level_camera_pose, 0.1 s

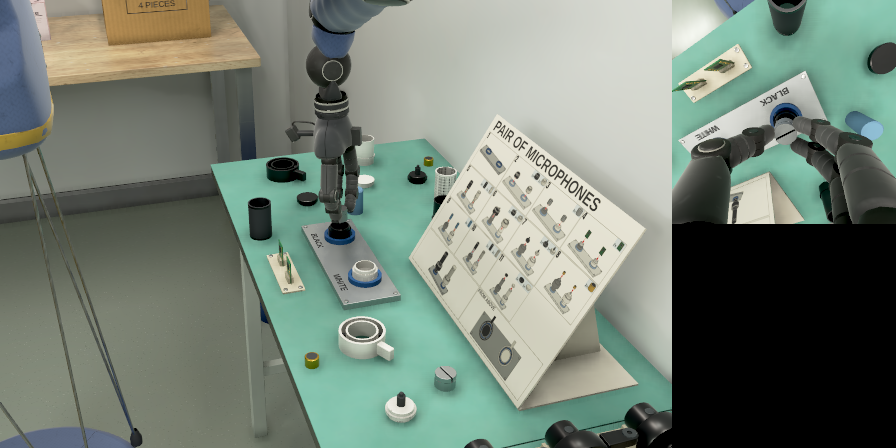R 3 696 1339, 6 100 -3, 26 2 97, 21, tips 0 -23 177, 15 20 178, -15 20 177. Base. Camera 1576, 0 48 88, 100 0 0
R501674585506600497526502597021t500500500i500500500m500500500 B500500500

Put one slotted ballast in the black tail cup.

R501675585506600497528501596006t500509497i500490496m500495499
